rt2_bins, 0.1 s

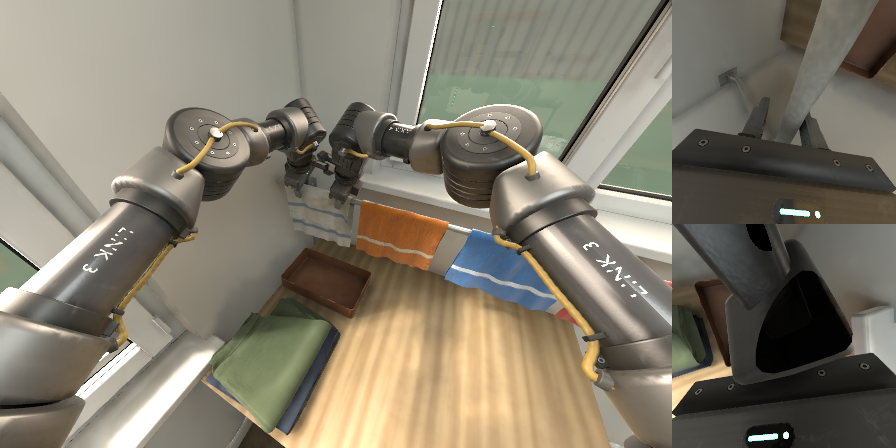R 730 18 360, 45 12 -89, 84 -39 37, 39. L 786 151 363, 45 12 -89, -84 39 -37, 40. Base. Head 3 39. Camera 136 5 743, 78 4 -63, 5 -100 0

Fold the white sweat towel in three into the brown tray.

0 128 128 130 128 128 128 165 128 128 130 128 128 128 162 128 128 128 128 128
